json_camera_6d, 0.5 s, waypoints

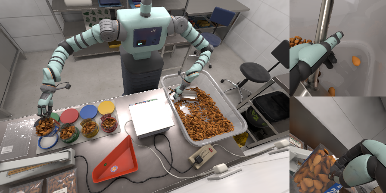R -478 93 655, -10 90 43, -4 43 -90, 0, tips 12 37 103, 15 47 105, 3 49 104. L 240 -22 1027, -17 34 93, 45 -81 38, 0, tips 58 -78 67, 19 -68 88, 4 -71 93. Base. Camera 838, 7 -56 -82
{"right": {"position": [-0.478, 0.093, 0.655], "rotation": [0.994, 0.106, 0.011, -0.036, 0.432, -0.901], "gripper": 0.000, "thumb": [0.012, 0.037, 0.103], "index": [0.015, 0.047, 0.105], "middle": [0.003, 0.049, 0.104]}, "left": {"position": [0.240, -0.022, 1.027], "rotation": [-0.877, -0.480, 0.017, 0.450, -0.810, 0.376], "gripper": 0.000, "thumb": [0.058, -0.078, 0.067], "index": [0.019, -0.068, 0.088], "middle": [0.004, -0.071, 0.093]}, "base": [0.000, 0.000, 0.000]}

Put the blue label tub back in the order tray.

{"right": {"position": [-0.549, 0.124, 0.680], "rotation": [0.986, 0.162, -0.027, -0.095, 0.425, -0.900], "gripper": 0.000, "thumb": [0.015, 0.052, 0.097], "index": [0.016, 0.033, 0.099], "middle": [0.004, 0.044, 0.101]}, "left": {"position": [0.240, -0.022, 1.027], "rotation": [-0.877, -0.480, 0.013, 0.449, -0.810, 0.377], "gripper": 0.000, "thumb": [0.045, -0.086, 0.064], "index": [0.019, -0.068, 0.089], "middle": [0.005, -0.071, 0.094]}, "base": [0.000, 0.000, 0.000]}
